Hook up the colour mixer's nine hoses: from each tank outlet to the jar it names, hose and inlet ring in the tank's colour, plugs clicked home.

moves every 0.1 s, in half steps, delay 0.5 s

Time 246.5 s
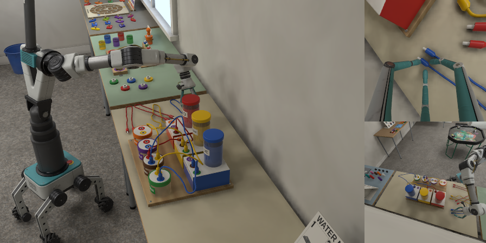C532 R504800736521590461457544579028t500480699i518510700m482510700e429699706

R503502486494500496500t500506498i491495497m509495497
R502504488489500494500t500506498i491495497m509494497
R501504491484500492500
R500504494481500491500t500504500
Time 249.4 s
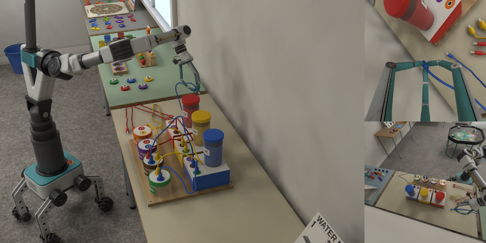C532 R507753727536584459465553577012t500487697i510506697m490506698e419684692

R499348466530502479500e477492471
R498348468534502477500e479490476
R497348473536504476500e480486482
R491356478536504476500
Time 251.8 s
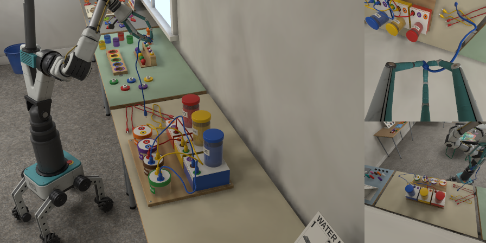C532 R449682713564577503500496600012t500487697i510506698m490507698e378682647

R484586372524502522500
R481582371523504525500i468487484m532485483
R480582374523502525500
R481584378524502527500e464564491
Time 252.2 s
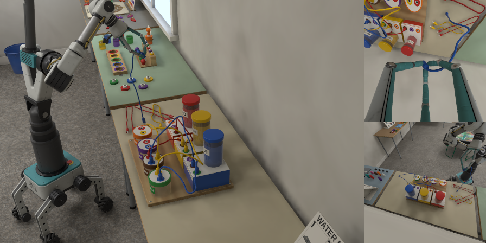C532 R443698702556582512503483599012t500487697i510507697m490507698e360691636

R484588383526500526500e481558495
R487592391525498529500e495550498
R494598403525496529500e509542501
R502604417524494527500e520536502
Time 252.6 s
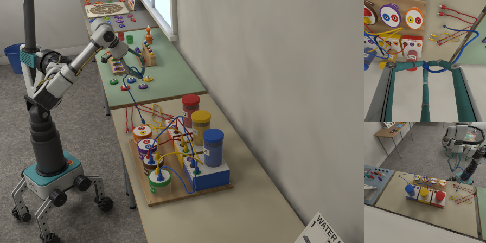C532 R440714682544586525508469595012t500487697i510507697m490507698e347708630

R513614427523494523500e531522502
R522618434519494520500e538510504
R532614441513496516500
R540602446506498510500
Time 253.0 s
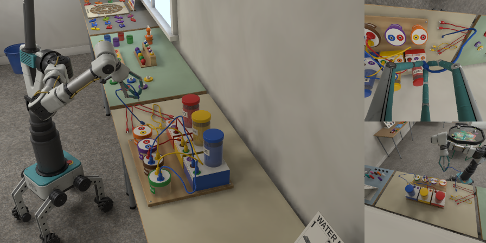C532 R437730662530587538513456589012t500487697i510507697m490507697e342718629

R542582454e555502507
R538562460e551492507
R530538468i467488484e546490507
R523522477499500498500e540496507
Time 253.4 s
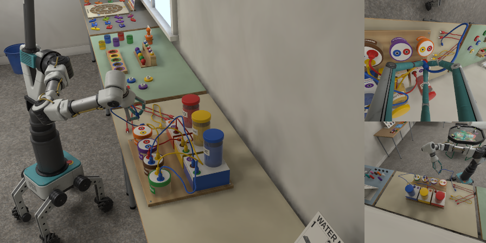C532 R438749649516584552517446582012t500487697i510507697m490507697e345723629

R514510488t500522492i471482485m530481485e533500506
R506506493e521498504
Re514498503
hold
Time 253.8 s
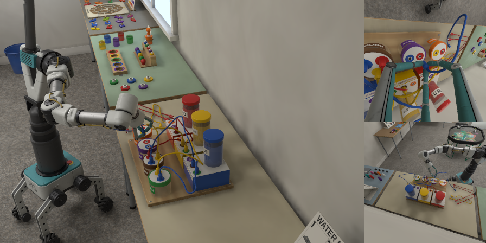C532 R445765641511583555519444580012t500487697i510507697m490507697e353723630

R498496501
hold
hold
hold
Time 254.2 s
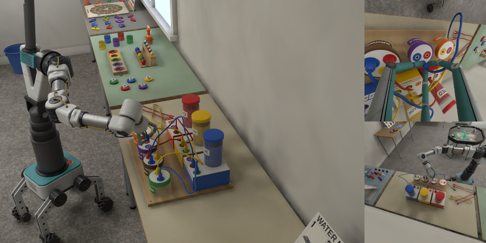C532 R448768638511582556519443580012t500487697i510506698m490507698e357723631

hold
R498496505
hold
hold
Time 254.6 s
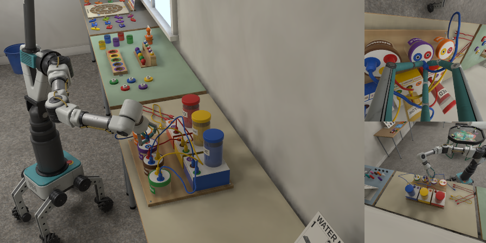C532 R448768637511583555519444580012t500487697i510506698m490507698e357722631

hold
hold
hold
R499500503494500502500
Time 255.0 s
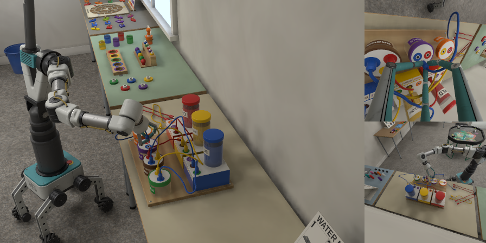C532 R449768637511583555519444580012t500487697i510506698m490507698e357722631

R499502503488500503500
R498504505481500506500
R498506505479500507500
R498506505483500505500
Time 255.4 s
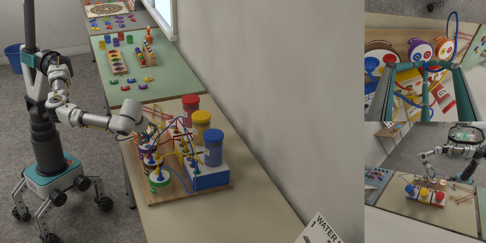C532 R449768638511583555519444580012t500487697i510506698m490507698e357722631

R499508503
R498510501
R497510499
R498510501
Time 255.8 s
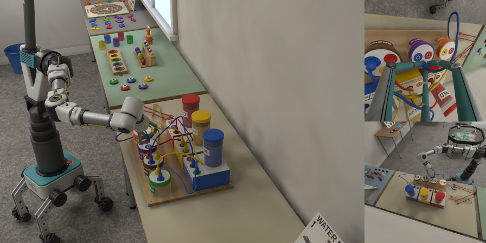C532 R449769638510586550520449584012t500487697i510506698m490507698e356720631

R496510502
R496510502
R496510502
R498510501
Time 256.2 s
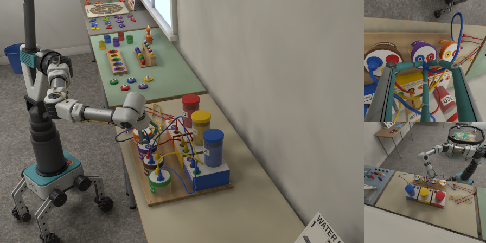C532 R449771638508590544521456587012t500487697i510506698m490507698e356718631

R498512501
R498512501
R498512501
R498510501
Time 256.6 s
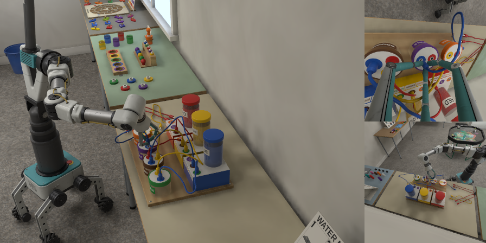C532 R449773638508590544521456587012t500487697i510506698m490507698e356719631

R498508501
hold
R499508503498500501500
hold
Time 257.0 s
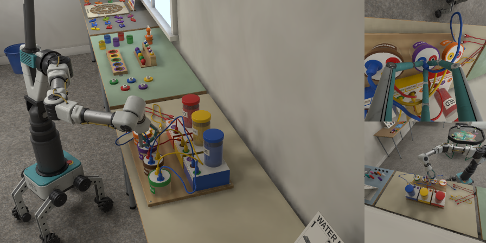C532 R448775637508590544521456587012t500487697i510506698m490507698e356720631

hold
R498506501
hold
R498502501t500517494i476486489m524484489e510510502
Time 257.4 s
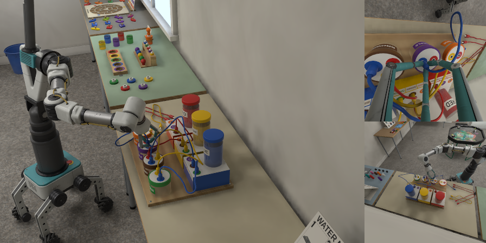C532 R448775637508589544521455587012t500488697i510506698m490507697e356720631

R499498503498500501500t500505499i491494497m509493497e510508502
R499490507482500503500t500495502i504502501m496500501e507484501
R501480513460500508500t500493503i506503502m493502502e508450503
R501470519442500511500t500493502i506504501m492502501e514424507
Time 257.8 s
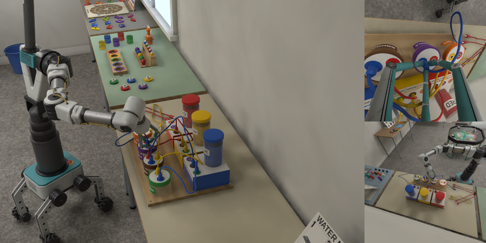C532 R448776637508590543521456587012t500488697i510506698m490508698e356720631

R503464523436500512500t500498501i503502501m496501501e524416512
R501470519446500510500t500502500i499500500m500500501
R501480513464500506500t500502500i499499500m501500500
R498490505482500503500t500505500i496498500m505498500
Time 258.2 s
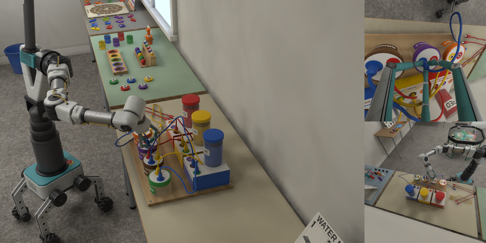C532 R448775637508591541521458588014t500486698i512507698m489508698e356720631

R498496501t500502499i498499499m503499499
Rt500508497i490495496m511494496
Rt500502500i498499500m502499500
R496498502t500506499i493496498m508496498
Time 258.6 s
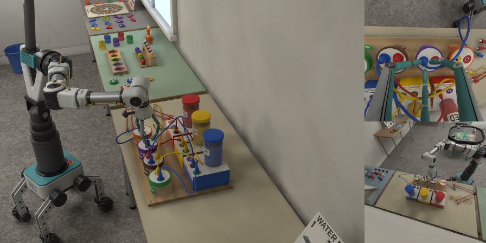C532 R449771638501600508522492597025t500481700i517510700m483509700e357706632

R496498502t500512496i487492495m513492495
Rt500498501i502501501m497501501
Rm495502503
Rt500502500i497498500m503498500
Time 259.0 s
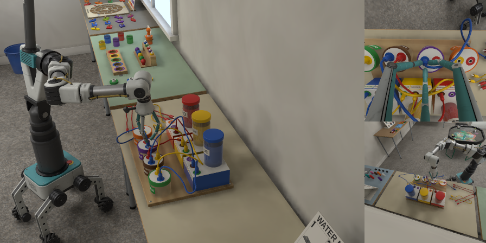C532 R449770638500600500523500597015t500486698i512507698m488507698e358703633

Rt500506498i493496498m508496497
R497502499t500508497i490495497m510495496
R497506499t500505498i494497498m506497497
R497514499t500505499m506497498
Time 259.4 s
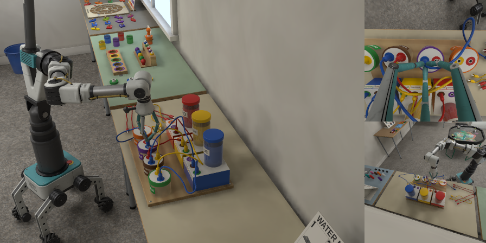C532 R449771638500600500523500597004t500491698i507504697m494503697e358703633

R497522497
R497530497
R498534496
R498536494
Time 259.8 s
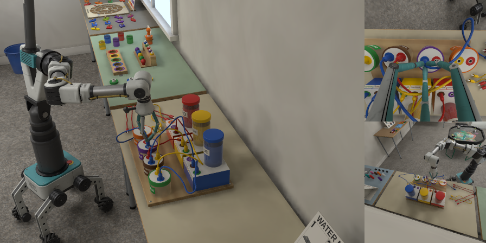C532 R449771638500600500523500597004t500491698i507504698m494503698e358703633

R498532496
R497530497
hold
hold
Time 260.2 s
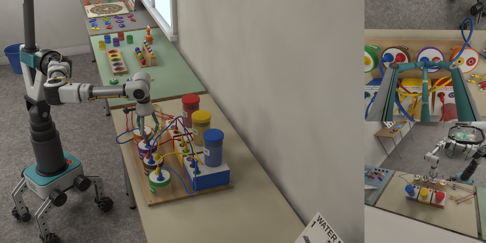C532 R448772638501600500523500597004t500491698i507505697m493504698e358704632

hold
hold
hold
hold
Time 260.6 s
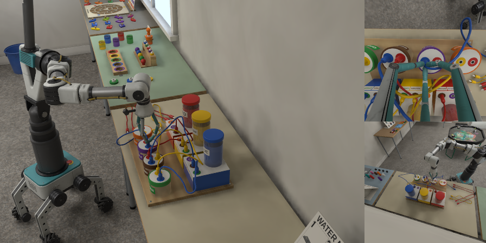C532 R449773638501600500523499597005t500491698i507505697m492504698e358704632

R498512501
R499496503i495495499e507504501
R498486505t500502500i497496500m505497499
R498480505t500497501i502500501m499501500
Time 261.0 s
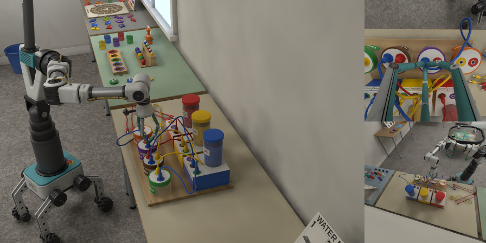C532 R449773637501600500523499597006t500491698i507506697m492505698e358704632

R495476504t500489501i510504501m490506501
R495470504t500495501i505502501m494504501
R494458502t500493500i508504501m492505501
R496440502t500492500i508505500m492505500
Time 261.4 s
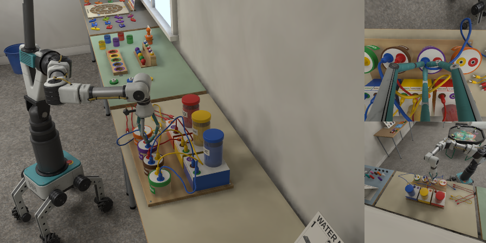C532 R449773637501600500523500597005t500491698i507506698m492504698e359704633

R498410501t500486500i513508500m487507500e519476509
R496390506500496500500t500499500i500501500m499500500e521464513
R489398531501476502500i496498500e513450516
R480422562503452501500m506497500e505456513
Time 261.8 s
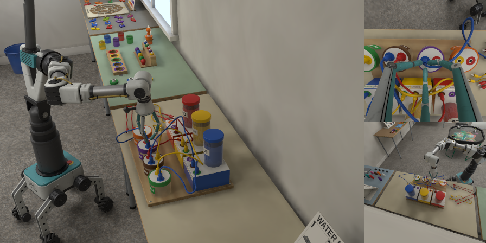C532 R449770638500600500523500597020t500483699i514508699m486508699e358703633

R476452584504428500500t500502500
R475472591508412499500e500482504
R474486589509406501500e503490503
R475490586509404501500e507502501
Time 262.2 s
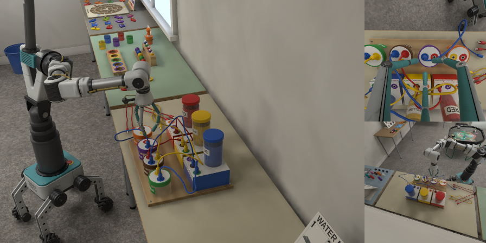C532 R449757638500600500522500598042t500473700i524514699m476513699e359699634

R474492584510404498500
R477494581511404495500e509504501
R477494581511404495500e509502501
R476494582511404495500
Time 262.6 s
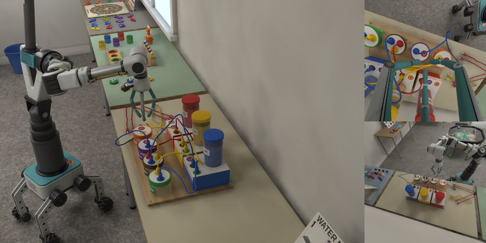C532 R445746650499600502486498599029t500479699i518510699m482510699e358692635

R475494586510402494500e514504503
R474494589512404493500e517504504
R472494590511404491500
R471494592513404490500
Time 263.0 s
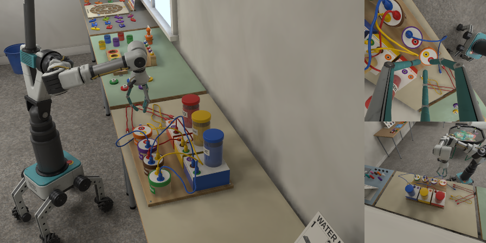C532 R442745665498600506435494575028t500479699i518510699m482510699e358692635

R472494594512404488500e528510506
R473494596512404488500e531510507
R472494598512406488500e540518507
R473496600514406488500
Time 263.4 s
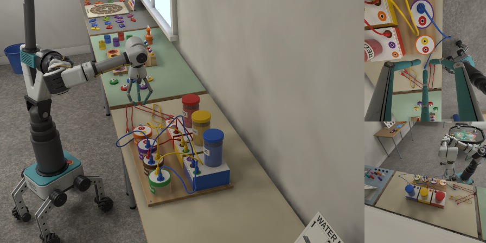C532 R438745680496599510404494527028t500479699i518510699m482510699e360692636

R471496601515406485500
R471496601515404483500
R470494604515406483500
R471496603515406483500e571542525
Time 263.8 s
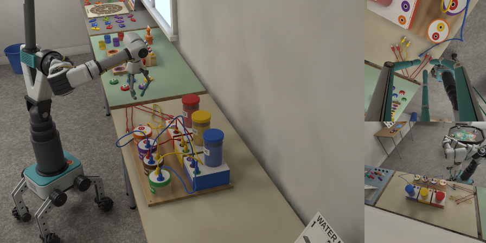C532 R433744696495599515404500471028t500479699i518510699m482510699e364693637

R471496603516406480500e574542532
R471496603516406480500e576540536
R469494602515406479500e575538540
R469494602515408479500
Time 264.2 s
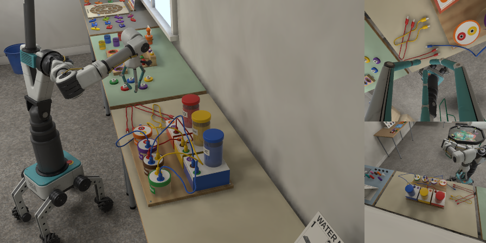C532 R428744713494598519436511424028t500479699i518510699m482510699e373699638

R469496602517408478500
R471496601516408476500
R472496598518408475500
R473496596517408473500
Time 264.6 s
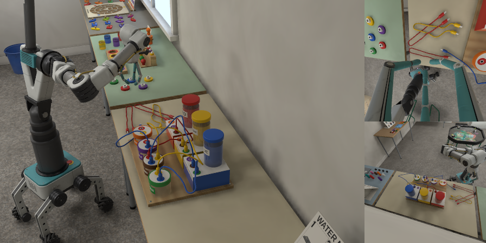C532 R424743731492597524488523403028t500479699i518510699m482510699e386706644

R472496594517410473500
R471496592519410473500
R473496591518410471500
R474496589518410471500
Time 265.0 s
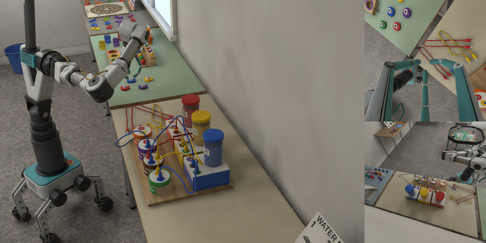C532 R420743747491596527536529411028t500479699i518510699m482510699e400711653

R474496589519410468500e544516564
R474498589519410468500e540514564
R472496590520410466500e537512569
R473496591518412466500e538516575
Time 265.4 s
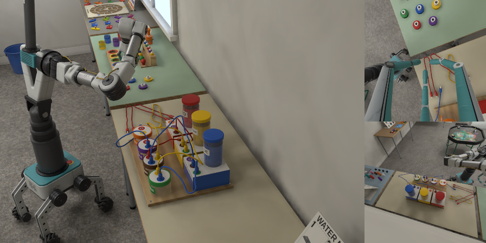C532 R415743766490594532585525453028t500479699i518510699m482510699e412716665

R472496594519418468500
R473496591517426469500
R474498584515438474500
R477496575510452478500
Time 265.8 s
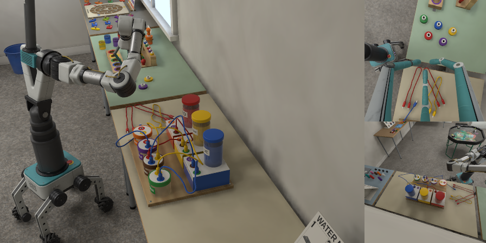C532 R411742781488593536599510506028t500479699i518510699m482510699e421719678

R482496560507470486500
R485496543503484492500
R491498525503494497500
R494498511502498499500
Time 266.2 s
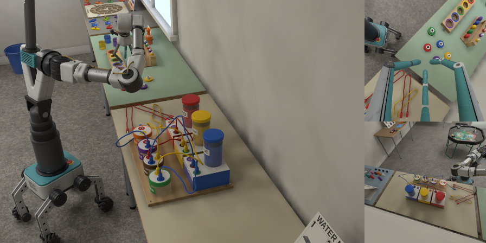C532 R406742797487591540584489553028t500479699i518510699m482510699e428721694

R495498504
hold
hold
hold
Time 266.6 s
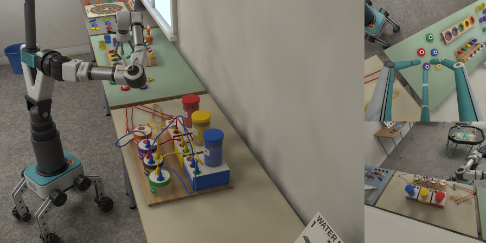C532 R403742809487590541569479569028t500479699i518510699m482510699e431723706

hold
hold
R495498498
hold
hold
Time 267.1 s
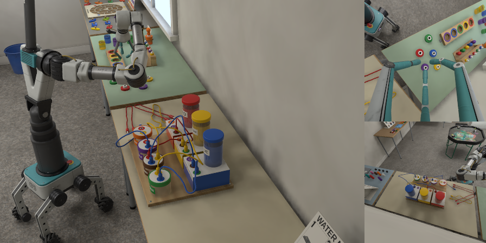C532 R403742810486590542568478570028t500479699i518510699m482510699e431723707

hold
R498498501
hold
R497492499
R495478498e496496500
R495460498e493486503
R493444499502500499500e490476506
R493436499e489470509
R496438500e488466507
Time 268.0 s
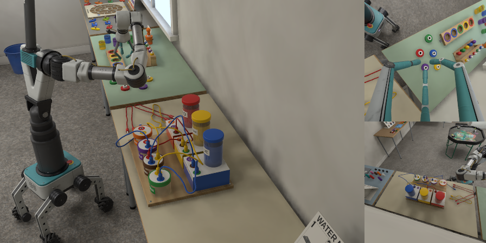C532 R403742810486590542568478570028t500479699i518510699m482510699e431723707

R498438501e489460505
R498450501499500498500e488462498
R498452501e488460496
R496450502e488458496
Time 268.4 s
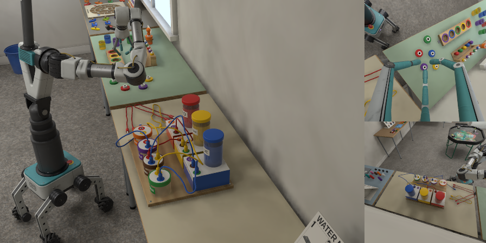C532 R402735810486590542568477570028t500479699i518510699m482510699e430721708

R498446501500500500500e488456496
R498448501e488458498
R499456503e490462496
R499470503498500501500e491472493
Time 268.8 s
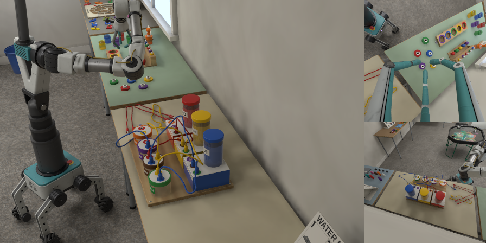C532 R402726810487590542568477570028t500479699i518510699m482510699e429714710

Re493486494
R498496501
hold
hold
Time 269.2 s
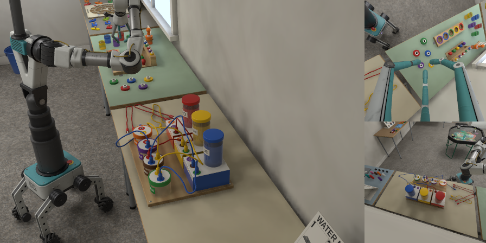C532 R402717810487590542568477570028t500479699i518510699m482510699e427706711

hold
hold
B498496494
B494485482
